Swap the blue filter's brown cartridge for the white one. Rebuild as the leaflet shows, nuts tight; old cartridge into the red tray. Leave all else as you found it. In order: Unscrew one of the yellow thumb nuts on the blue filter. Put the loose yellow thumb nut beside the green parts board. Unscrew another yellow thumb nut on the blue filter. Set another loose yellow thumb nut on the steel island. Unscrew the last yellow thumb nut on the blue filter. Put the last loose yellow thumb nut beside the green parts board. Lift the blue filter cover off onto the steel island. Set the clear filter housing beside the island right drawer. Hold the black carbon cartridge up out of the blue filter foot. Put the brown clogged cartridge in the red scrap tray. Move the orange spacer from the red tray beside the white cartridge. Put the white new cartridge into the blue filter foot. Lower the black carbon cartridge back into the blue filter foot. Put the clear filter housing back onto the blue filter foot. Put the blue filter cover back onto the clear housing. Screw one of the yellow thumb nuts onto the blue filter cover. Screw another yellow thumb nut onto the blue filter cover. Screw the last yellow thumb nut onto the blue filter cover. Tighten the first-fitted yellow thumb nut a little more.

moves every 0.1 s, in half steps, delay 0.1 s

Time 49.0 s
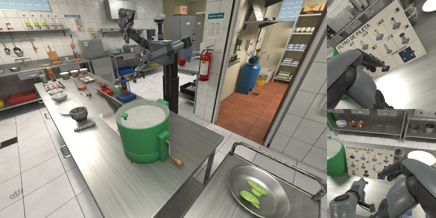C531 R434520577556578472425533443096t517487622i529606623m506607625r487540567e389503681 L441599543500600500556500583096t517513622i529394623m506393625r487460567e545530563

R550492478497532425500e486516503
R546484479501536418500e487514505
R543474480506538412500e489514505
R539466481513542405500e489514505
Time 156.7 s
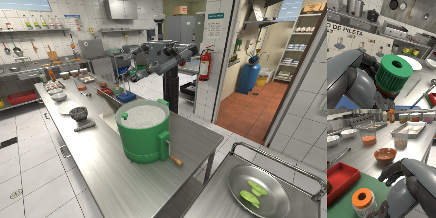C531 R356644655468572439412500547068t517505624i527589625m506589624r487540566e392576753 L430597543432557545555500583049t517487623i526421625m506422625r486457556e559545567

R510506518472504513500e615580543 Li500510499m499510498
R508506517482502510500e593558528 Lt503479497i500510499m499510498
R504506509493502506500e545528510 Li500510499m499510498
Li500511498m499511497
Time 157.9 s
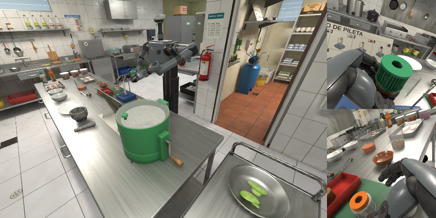C531 R358645658460558429413500549068t517505624i527589625m506589624r487540566e414591763 L430597543432557545555500583049t517487623i526421625m506422625r486457556e559545567

Li501510499m499510498
R499502496 Li501510499m499510498
R492514483e513528485 Li501511499m499510498
R485524473e523548474 Li501511499m499511498
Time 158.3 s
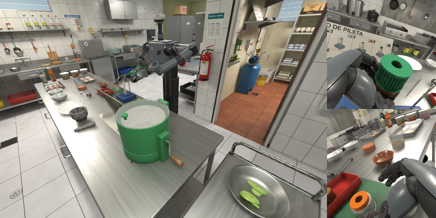C531 R358645658460558429413500549068t517505624i527589625m506589624r487540566e414592762 L430597543432557545555500583049t517487623i526421625m506422625r486457556e559545567

R484526467e525552467 Li501511498m499511497
R484526467e524550464 Li501511498m499511497
R483524469e522544464 Li501511499m499510497
R483522469e522542462 Li501510499m499510498
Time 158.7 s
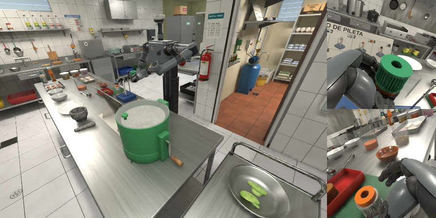C531 R354651650460558429413500549068t517505624i527589625m506589624r487540566e420605754 L430597543432558545555500583049t517487623i526421624m506423625r486457556e559545567

R483520473e522536464 Li501511499m499510498
R487516478e522530470 Li501511499m499510498
Li501511498m499511497
R500500498 Li501511498m499511497
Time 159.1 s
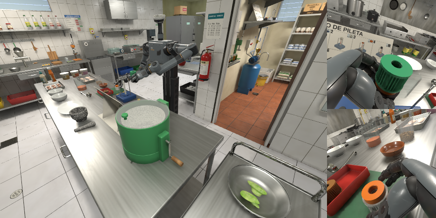C531 R351655645460558429413500549068t517505624i527589625m506589624r487540566e424610748 L430597543432558545555500583049t517487623i526421625m506422625r486457556e559545567

Li501511498m499511497
Li501510499m499510497
R500500500 Li501510499m499510497
Li501510499m499510498
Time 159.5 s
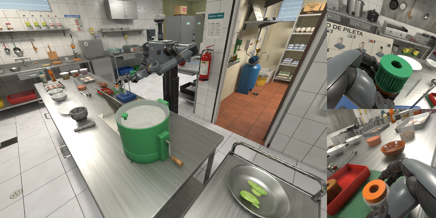C531 R351655645460558429413500549068t517505624i527589625m506589624r487540566e424611747 L430597543432558545555500583049t517487623i526421625m506422625r486457556e559545567

R498500500 Li501511499m499510498
R498500500 Li501511499m499510498
Li501511499m499511497
Li501511498m499511497
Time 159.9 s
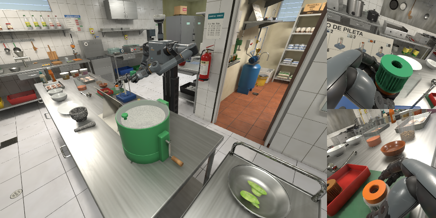C531 R351655645460558429413500549068t517505624i527589625m506589624r487540566e424611747 L430597543432557545555500583049t517487623i526421625m506422625r486457556e559545567

Li501511498m499511497
Rm500499501 Li501511499m499510498
R500500498t500505500i500496500m500495501 Li501510499m499510498
Re513508493 Li501511499m499510498
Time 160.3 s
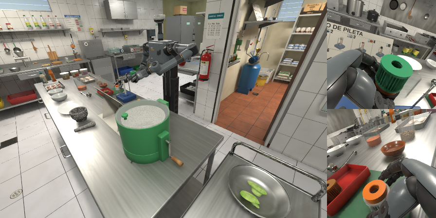C531 R351655645460558429413500549068t517505624i527589625m506589625r487540566e424611747 L430597543432557545555500583049t517487623i526421625m506422625r486457556e559545567

R500500498t500505500i500496500m500495500 Li501511498m499511497
Rt500504500i500496500m500495500 Li501511498m499511497
Rt500504500i500496500m500495500 Li501511499m499511498
Rt499504500i500495500m500495500 Li501510499m499510498
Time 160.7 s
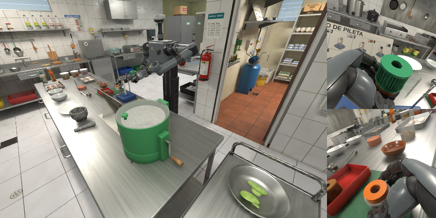C531 R351655644460558429413500549055t517511624i527583625m506582625r487540566e425612746 L430597543432557545555500583049t517487623i526421625m506422625r486457556e559545567

Rt499504500i500495500m500499500 Li501511499m499510498
Rt499500500i500500499m500499500 Li501511499m499511497
Rt501508500i500497500m500495499r500500499 Li501511499m499511497
Rt501517498i499493499m500491498r500500497 Li501511498m499511497
Rt502522496i499490499m500489497 Li501511498m499510497
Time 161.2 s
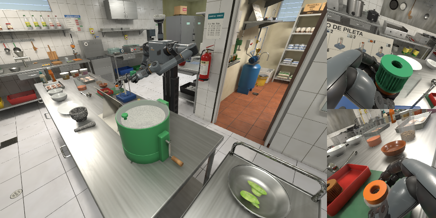C531 R351655644460558429413500549052t517512624i527581624m506580625r487540566e425612746 L430597543432557545555500583049t517487623i526421625m506422625r486457556e559545567

Rt501521497r500500497 Li501511498m499510497
R500496500t501522496i499489499m500488497r500500497e508504498 Li501510499m499510498
R500486500r500500497e514506499 Lt502479497i501510499m499510498
R500474500r500500497e520506499 Li501510499m499510498
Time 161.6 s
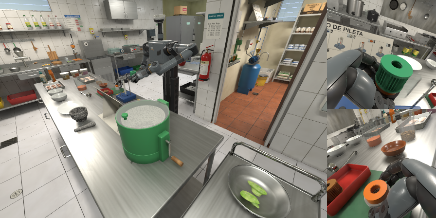C531 R351655644460558429413500549050t517514624i527580625m506579625r487540562e426612746 L430597543432558545555500583049t517487623i526421625m506423625r486457556e559545567

R500464502e526508498 Li501511499m499511497
R500462502r500501497e520506499 Li501511499m499511497
R500466500 Li501511498m499511497
R500476500 Li501511498m499510497
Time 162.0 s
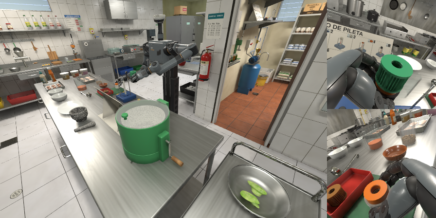C531 R351648644460558429413500549049t516514624i527580625m506579625r487540559e430614746 L430597543432557545555500583049t517487623i526421625m506422625r486457556e559545567

Rt503522497r500501499 Li501510499m499510498
Li501510499m499510498
Li501510499m499510498
Li501511499m499511497
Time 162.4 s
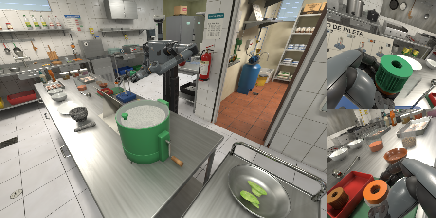C531 R351646644460558429413500549050t517514624i527580625m506579624r487542557e430614746 L430597543432558545555500583049t517487623i526421625m506422625r486457556e559545567

R505488495500496500500 Li501511499m499511497
R509472486500490500500 Li501511498m499511497
R513454476498484500500 Li501511498m499510497
R518440469500478500500e469482515 Li501510499m499510498
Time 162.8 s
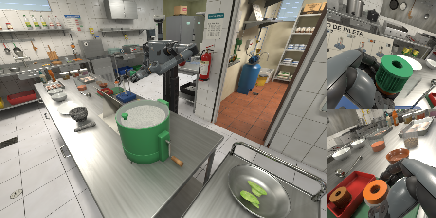C531 R352643643463558427411500546050t517514624i527580625m506579624r487542557e430613747 L430597543432557545555500583049t517487623i526421625m506422625r486457556e559545567

R522428464500474500500e457476516 Li501510499m499510498
R524420460500472500500e452472513 Li501510499m499510498
R525414455500470500500e446470508 Li501511499m499511497
R527414455500468500500e441468503 Li501511499m499511497
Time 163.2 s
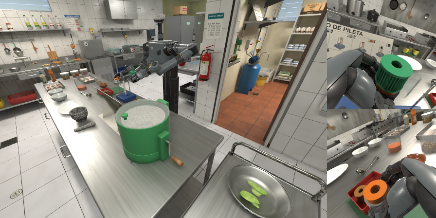C531 R358626634479558421403500526050t517514624i527580625m506579624r487542557e418607750 L430597543432557545555500583049t517487623i526421625m506422625r486457556e559545567

R527416455500468500500e438466500 Li501511498m499511497
R527414455500468500500e435462494 Li501511498m499510497
R527418455500468500500e434460489 Li501510499m499510498
R530422450498468500500e436460480 Li501510499m499510498
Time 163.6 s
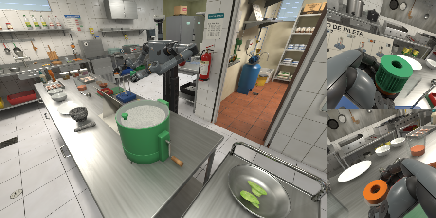C531 R363609625496558418400500505050t517514624i527580625m506579624r487542557e408601749 L430597543432557545555500583049t517487623i526421625m506423625r486457556e559545567

R535434440498468500500e439466467 Li501510499m499510498
R541452429500466500500e442474454 Li501511498m499511497
R546472422500466500500e450486442 Li501511499m499511497
R549488417500468500500e458496436 Li501511499m499511497
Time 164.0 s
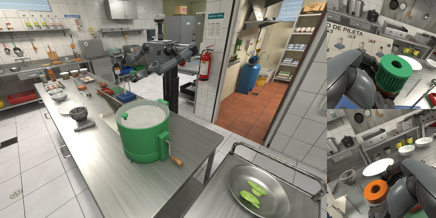C531 R372595612516557420402500481050t517514624i527580625m506579624r487542557e395594742 L430597543432558545555500583049t517487623i526421625m506422625r486457556e559545567

R550496416500470500500e465502430 Li501510499m499510498
R550500416500470500500e471502427 Li501511499m499510498
R546500424500472498500e476498432 Li501511499m499510498
R540500435498476499500e482496440 Li501511498m499511497
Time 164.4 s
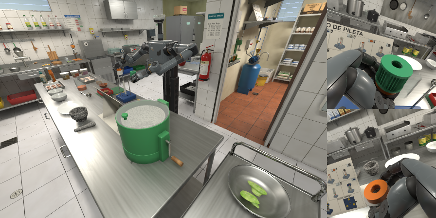C531 R385594591536558427410500456050t517514624i527580625m506579624r487542557e385593723 L430597543432558545555500583049t517487623i526421625m506422625r486457556e559545567

R528506454498482500500 Li501511498m499511497
R515514474500488500500 Li501511498m499511497
R506512488500492500500 Li501510499m499510498
Li501510499m499510498
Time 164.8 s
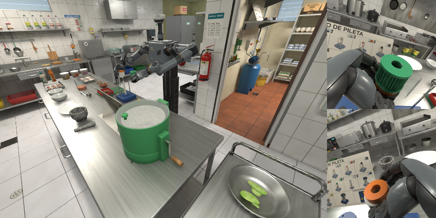C531 R390595583545558431416500445050t517514624i527580625m506579624r487542557e384593717 L430597543432557545555500583049t517487623i526421625m506422625r486457556e559545567

Li501510499m499510498
Li501511499m499511497
Li501511499m499511497
R499512504 Li501511498m499511497
